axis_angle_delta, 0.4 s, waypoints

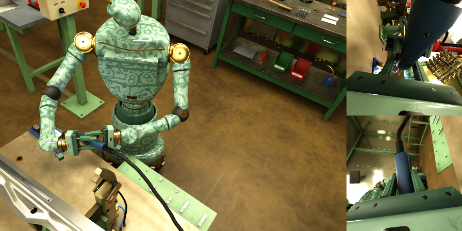R 552 -116 836, -10 99 4, 31 7 -95, 35. L 523 -157 821, 34 -94 10, -34 -2 94, 43. Base. Camera 1319 173 1824, -71 5 -70, -4 99 11

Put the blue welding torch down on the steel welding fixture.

right position: 0.1 0.2 0.1; rotation: 0.94 -0.31 0.14 0.7; gripper: 0.0
left position: 0.2 0.4 0.0; rotation: 0.25 0.64 -0.73 0.2; gripper: 3.7
base: 0.0 0.0 0.0
